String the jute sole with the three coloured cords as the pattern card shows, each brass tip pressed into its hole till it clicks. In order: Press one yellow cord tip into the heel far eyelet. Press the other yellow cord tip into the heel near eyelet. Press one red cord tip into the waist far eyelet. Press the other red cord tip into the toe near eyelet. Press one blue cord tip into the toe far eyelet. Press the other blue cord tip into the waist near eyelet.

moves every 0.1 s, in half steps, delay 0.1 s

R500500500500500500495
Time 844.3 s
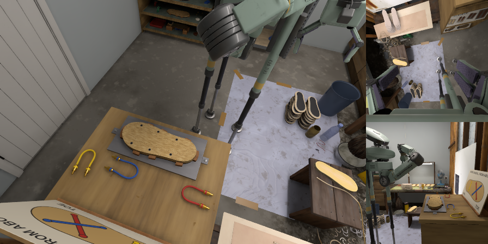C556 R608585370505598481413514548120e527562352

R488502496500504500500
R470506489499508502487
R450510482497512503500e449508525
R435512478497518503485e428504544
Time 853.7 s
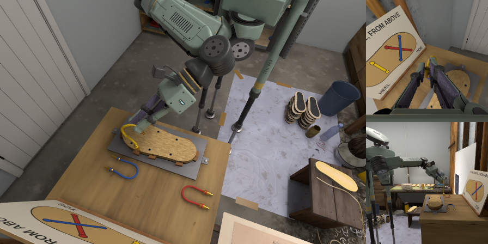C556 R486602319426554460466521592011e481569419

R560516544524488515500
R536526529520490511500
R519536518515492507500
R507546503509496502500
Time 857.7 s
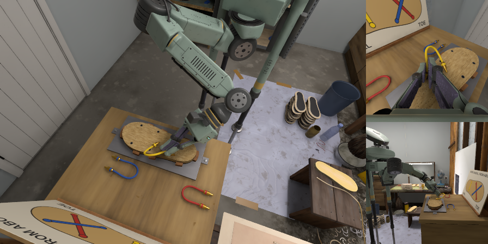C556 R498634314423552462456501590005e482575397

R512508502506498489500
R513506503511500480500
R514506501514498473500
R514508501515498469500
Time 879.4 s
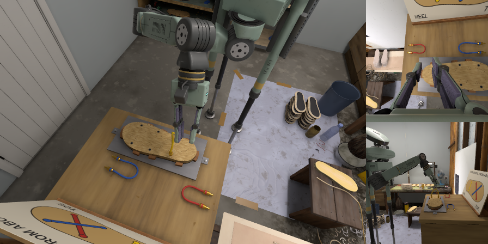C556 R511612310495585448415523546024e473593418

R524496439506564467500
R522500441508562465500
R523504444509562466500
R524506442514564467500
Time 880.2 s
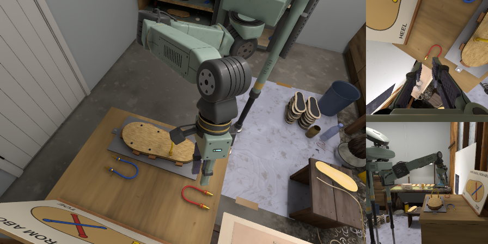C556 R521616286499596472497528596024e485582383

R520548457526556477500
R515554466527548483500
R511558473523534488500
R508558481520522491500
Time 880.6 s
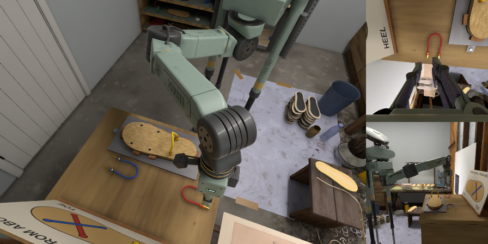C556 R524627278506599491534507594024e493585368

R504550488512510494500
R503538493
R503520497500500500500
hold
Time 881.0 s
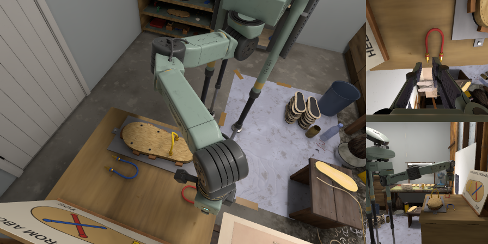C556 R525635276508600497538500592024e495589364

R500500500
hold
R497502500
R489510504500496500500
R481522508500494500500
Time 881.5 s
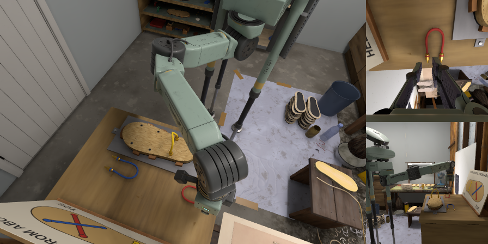C556 R525636276508600496538500593024e494590364

R477530510500494500500
R481530508500494500500
R488528506
R496526502
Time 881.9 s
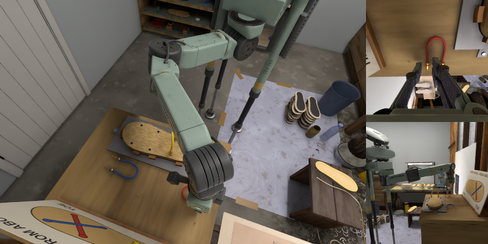C556 R520643278508600497534500594024e492593367

R500520500
R501514498500500500476
hold
hold
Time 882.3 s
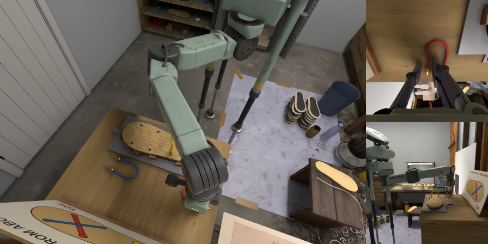C556 R520645278508600497534500594019e491594367

hold
hold
hold
hold
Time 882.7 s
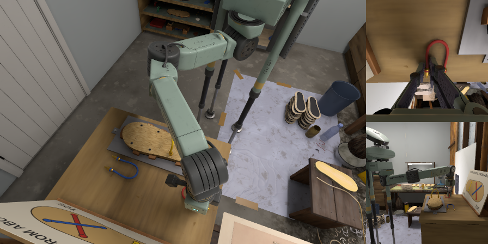C556 R520646278508600497534500594011e491594367

hold
R500498500
R502476501496500502500
R504448501491498505500
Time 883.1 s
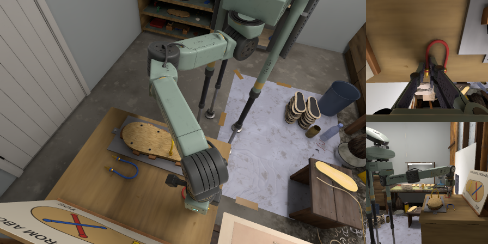C556 R520645278508600497534500594011e491593367

R509422502487496507500
R515410504484494507500e499460517
R519408505482492509500
R523420503481490510500
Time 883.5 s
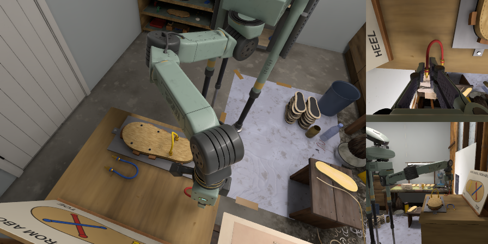C556 R523628279503599486530513595011e491584371

R526444503483490512500
R527464504481490513500
R529478506482490516500
R527486504482490516500
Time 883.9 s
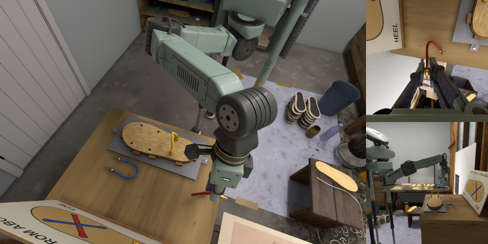C556 R529616280493595470519530593011e491578375

R526488503485490516500
R525492505485488519500e497500503
R522494505485488521500e497514495
R519496502487490523500e499508494
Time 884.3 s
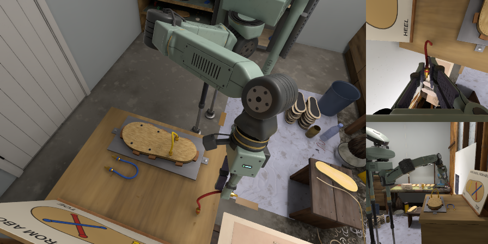C556 R535614281483589458507543590011e490577376

R513496500490490522500e503504493
R509494502491490524500e503510490
R506494502493490525500e506502489
R503490503494492526500
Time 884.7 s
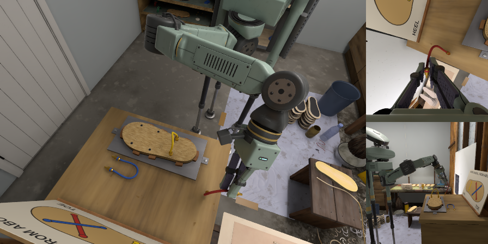C556 R537613281473583451494549587011e491578374

R498478509499492527500
R488466518500492528500e507482503
R470450530501492527500e496492515
R453440542504494527500e488478537
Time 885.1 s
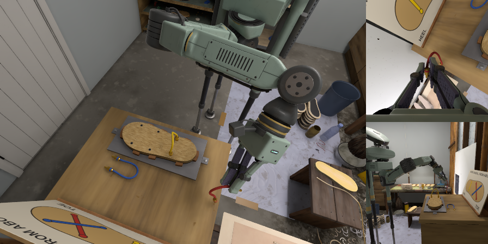C556 R535608284460575448478547585011e492574376

R434432559506496528500e482464563
R415430576507496529500
R401438587510498526500
R393450594510498526500
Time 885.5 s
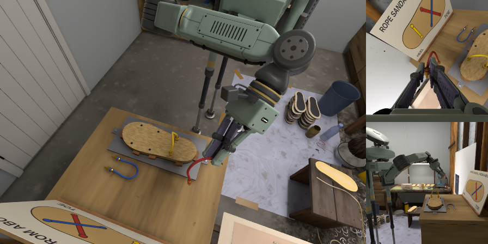C556 R520593298448568449466538586011e487568394

R385464600513498526500
R387480601514500524500
R397498592514500524500
R412512580514500521500
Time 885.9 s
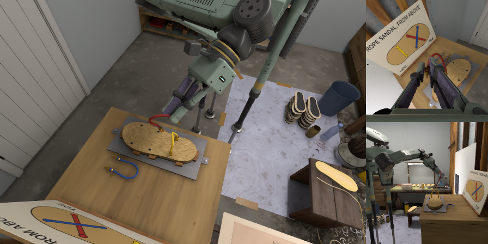C556 R493587321435560454458522588011e481570420

R429528568515502520500
R450542552513502519500
R467558538513502519500
R483566525511502514500
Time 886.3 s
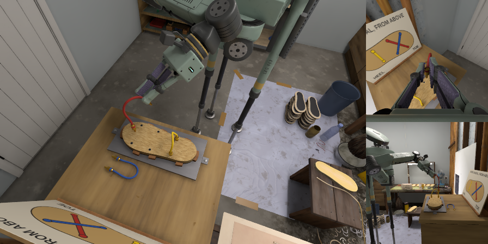C556 R482593332427555459456508590011e480573434

R493570515508500509500
R498568506506498505500
R500562497
R500558487
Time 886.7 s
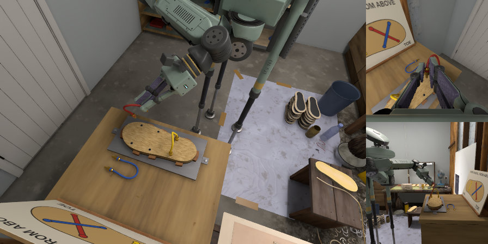C556 R480610335424552462456500590011e479577434

R499554476
R499546466
R500540456
R499536453
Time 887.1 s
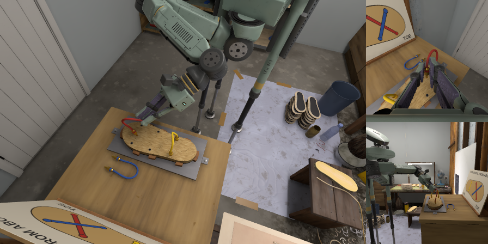C556 R480620328424553463456500590011e477580426

R499534453
R500530459
R500528469
R499524479e500502477
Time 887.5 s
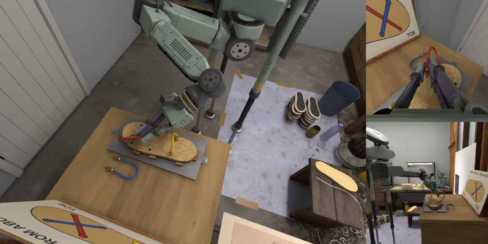C556 R480627319424553463456500590011e476583416

R500522487e502492488
R501516493e501498493
R501510498
hold
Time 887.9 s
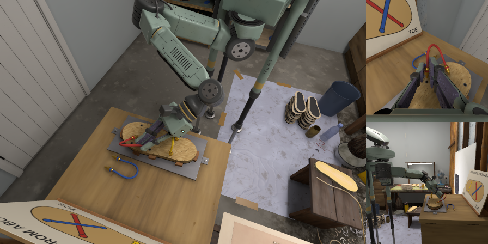C556 R480631317424553462456500590011e476583414

hold
hold
hold
R505506504
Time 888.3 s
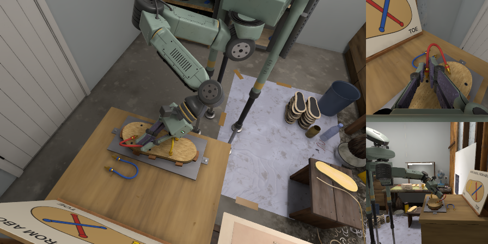C556 R480631317424553462456500590011e476583414

R508512506
R506514505
R503512503
R503510500
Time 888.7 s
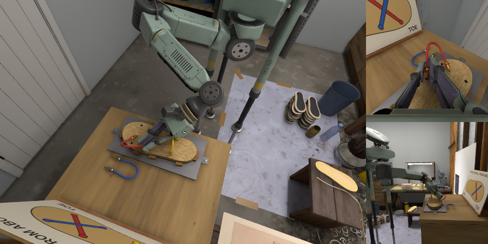C556 R481633318424553462456500590011e476584413

R501510498
hold
R503508500
R504506501502500494500
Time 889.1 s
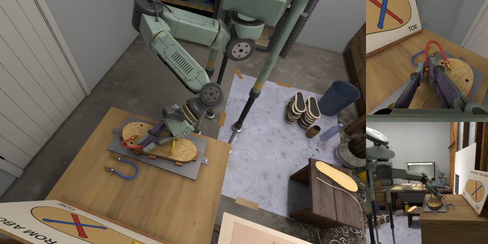C556 R481634318423552462456500590011e476584413

R507504503506498489500
R510502503511498480500
R512502504514500473500
R510504503515500469500
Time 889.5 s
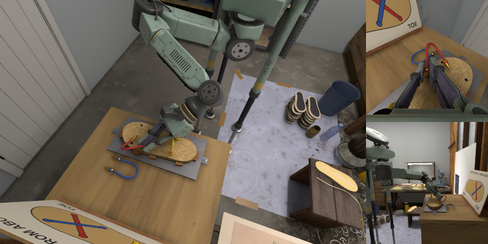C556 R482633318430562466456500590011e476584414

R507504503516500467500
R504504501515500469500
R502506501514500470500
R500508500508498481500
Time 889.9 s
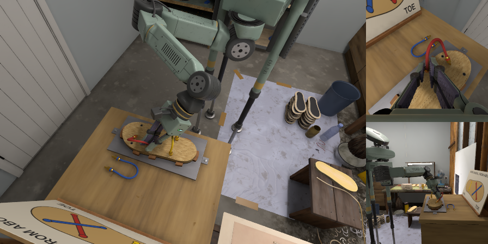C556 R482634318446580474456500590011e475586415

R500514500503498493500
R500516500
R500518500
R500520500
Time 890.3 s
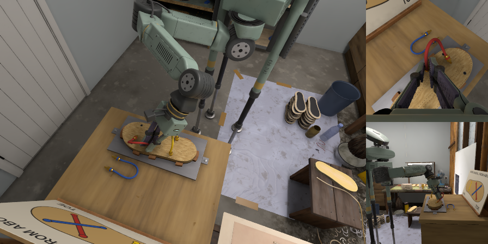C556 R482635318448581474455500589011e475588416

R500522500
R500520500
R500516500
hold
